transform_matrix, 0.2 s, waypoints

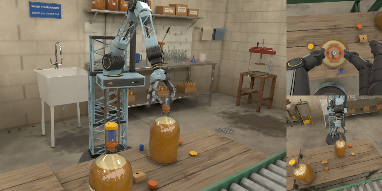R 822 83 1047, 51 6 -86, 12 -99 0, 32, tips 0 -29 174, 30 95 176, 0 26 177, -30 96 176. Camera 2020 -551 1428, -89 37 -26, 38 93 4
matrix: 0.850 0.116 0.515 0.822 0.097 -0.993 0.063 0.083 0.518 -0.004 -0.855 1.047; gripper: 0.032; thumb: 0.000 -0.029 0.174; index: 0.030 0.095 0.176; middle: 0.000 0.026 0.177; ring: -0.030 0.096 0.176

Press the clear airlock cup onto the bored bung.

matrix: 0.855 0.115 0.505 0.821 0.096 -0.993 0.062 0.083 0.509 -0.005 -0.861 1.044; gripper: 0.018; thumb: 0.000 -0.021 0.172; index: 0.030 0.095 0.177; middle: 0.000 0.013 0.172; ring: -0.030 0.095 0.176
